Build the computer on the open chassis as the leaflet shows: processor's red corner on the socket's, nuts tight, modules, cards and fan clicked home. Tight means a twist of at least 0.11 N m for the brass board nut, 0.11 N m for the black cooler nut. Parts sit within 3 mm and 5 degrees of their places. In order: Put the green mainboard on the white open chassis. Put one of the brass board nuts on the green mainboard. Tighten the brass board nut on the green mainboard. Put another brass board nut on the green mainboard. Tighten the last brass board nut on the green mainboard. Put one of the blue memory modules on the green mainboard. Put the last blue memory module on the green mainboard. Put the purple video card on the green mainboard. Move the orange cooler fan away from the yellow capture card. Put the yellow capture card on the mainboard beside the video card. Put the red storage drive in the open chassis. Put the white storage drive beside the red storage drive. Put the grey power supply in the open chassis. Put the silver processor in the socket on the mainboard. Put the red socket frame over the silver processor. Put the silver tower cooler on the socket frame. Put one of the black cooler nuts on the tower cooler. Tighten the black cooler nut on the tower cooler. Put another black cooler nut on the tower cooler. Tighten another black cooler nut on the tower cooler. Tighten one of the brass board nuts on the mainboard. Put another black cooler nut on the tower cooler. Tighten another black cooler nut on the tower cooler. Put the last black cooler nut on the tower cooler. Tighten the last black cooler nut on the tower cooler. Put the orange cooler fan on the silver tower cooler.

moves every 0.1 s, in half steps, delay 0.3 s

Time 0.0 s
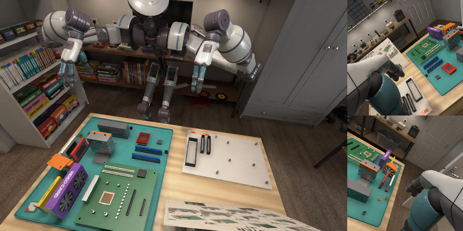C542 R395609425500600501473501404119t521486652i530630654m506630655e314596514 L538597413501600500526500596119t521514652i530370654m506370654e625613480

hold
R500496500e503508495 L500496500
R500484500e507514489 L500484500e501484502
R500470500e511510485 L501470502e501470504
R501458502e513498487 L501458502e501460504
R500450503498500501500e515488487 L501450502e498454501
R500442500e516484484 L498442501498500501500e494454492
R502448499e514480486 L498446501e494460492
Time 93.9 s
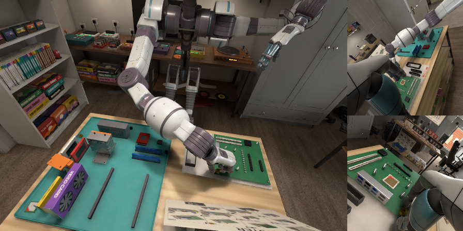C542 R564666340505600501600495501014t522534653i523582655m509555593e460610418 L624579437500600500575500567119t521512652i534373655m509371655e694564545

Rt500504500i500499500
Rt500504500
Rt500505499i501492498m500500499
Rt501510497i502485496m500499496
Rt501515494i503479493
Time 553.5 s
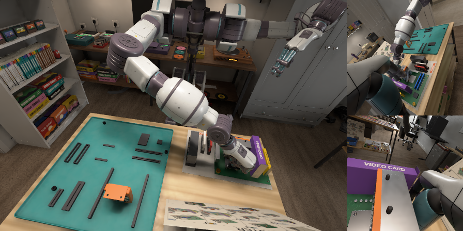C542 R585661343512598514580499439014t522536653i523587655m509554585e461565395 L634579423500600500575500567119t521512652i534373655m509371655e705564531

R500502500500494500500m500501502
R500500500500484500500t500498501
R502500499497474500500t500500501
R502498499494466499500t500502501
R502498499494464499500t499503501e503546503
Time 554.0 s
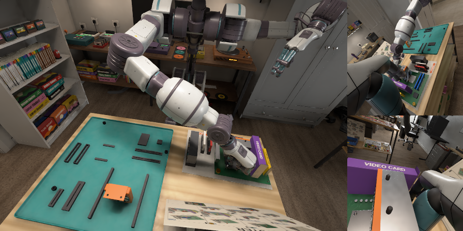C542 R585661343512598515581499442021t521527653i523584655m509554592e461567395 L635579423500600500575500567119t521512652i534373655m509371655e705564531

R502500499497464500500t500505500
R504500499498464501500t500505500
R504500499496464501500t500505499
R503500500496464501500e528526500
R502502499498464501500t500501500
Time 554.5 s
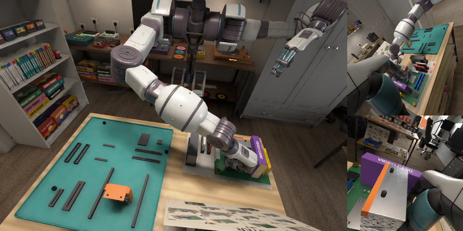C542 R585661343508599514594498467020t522529654i523584655m509555592e461577396 L634579423500600500575500567119t521512652i534373655m509371655e705565531

R502500499500464503500
R503504500500464503500
R503502497498464501500e547506497
R502504499500470503500
R502502499500482503500
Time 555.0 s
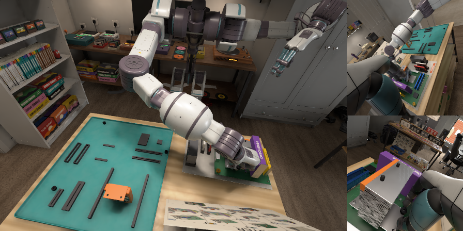C542 R585661343502599513600498501015t522533653i523584655m509555592e469585396 L634579423500600500575500567119t521512652i534373655m509371655e705564531

hold
hold
hold
R500500500
Rt500502500i500499500
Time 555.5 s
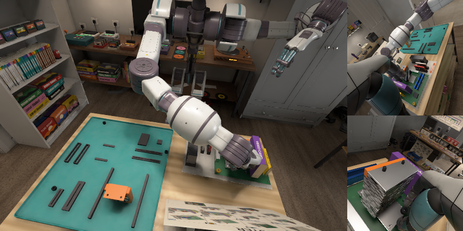C542 R586661342498599512597499522015t522533654i523584655m509555592e478587396 L635579423500600500575500567119t521512652i534373655m509371655e705564531

Rt499505500i500495500
Rt499506500i500494500
Rt500506500i501494500
Rt500506500
Rt500506500i500499500
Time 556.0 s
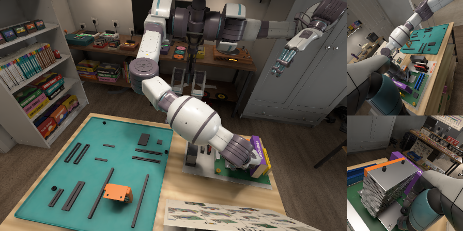C542 R586662342498599512598499522011t521536654i523581655m509555592e478587396 L635579423500600500575500567119t521512652i534373655m509371655e705564531

Rt501507499
Rt501507499
Rt501507499
hold
Rt502506499
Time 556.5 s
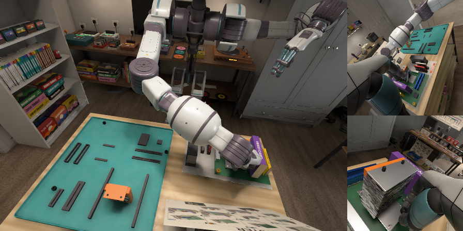C542 R586661342498599512598499522004t520543654i523579656m509555592e478587396 L635579423500600500575500567119t521512652i534373655m509371655e705564531

hold
Rt503503499i501495499
Rt503509497i502488497m500500498
Rt504515495i503482495m500499496
Rt504518494i503481494
Rm500500496
Rm500500496
Rm500500496
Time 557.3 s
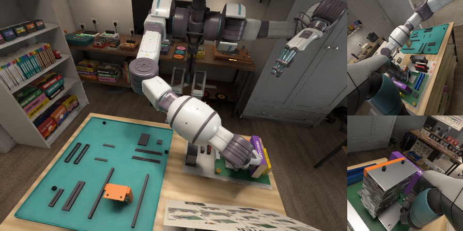C542 R586662342498599512598499522000t519547653i524578655m509555591e478587396 L635579423500600500575500567119t521512652i534373655m509371655e705564531

Rm500500496
hold
Rt505518494m500500496
hold
R498500501500508500500m500500497
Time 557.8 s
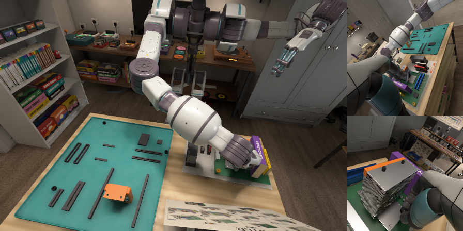C542 R586662342498599512598499522000t519547653i524577655m509554585e478587396 L635579423500600500575500567119t521512652i534373655m509371655e705564531

R498500501500516500500m500501498
R498500501500520500500
R497500500500520500500
R497500500500518500500t508517494m500501499
R497500500502512499500
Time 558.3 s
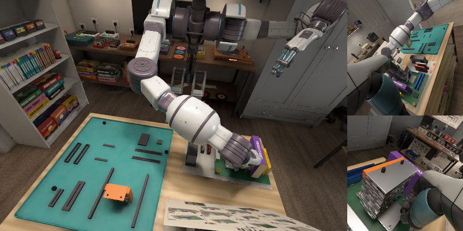C542 R586662342498599512599500517000t518547653i524577655m509555580e476586396 L635579423500600500575500567119t521512652i534373655m509371655e705564531

R498500501502508499500
R500500500500498500500
hold
Rt510517495
hold
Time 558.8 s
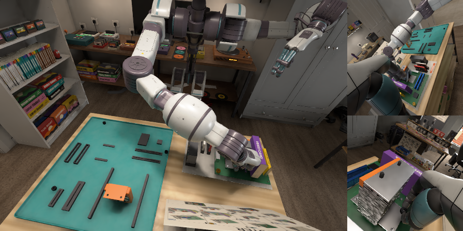C542 R586662342500599513600499504000t516547652i524577655m509556579e471585396 L635579423500600500575500567119t521512652i534373655m509371655e705564531

hold
R497500503500514500500
R495500504500526500500
R495502504502530499500t511517495
R495502504502530499500e472478500
